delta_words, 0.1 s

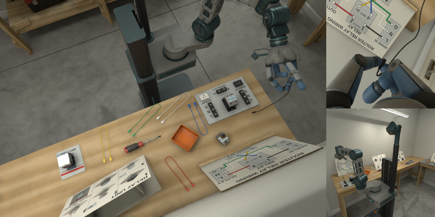R 409 788 400, 18 58 -79, 98 -8 16, 2, tips 0 -9 158, -24 0 99, 0 12 158, -126 0 136. Base. Camera 1996, -7 92 38, 100 7 0

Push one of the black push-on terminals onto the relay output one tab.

R right 7 down 26 away 8 tipnear 1 cw 5 tipright 2 close 2t500504498i500500501m500495497r500500499 B500500500
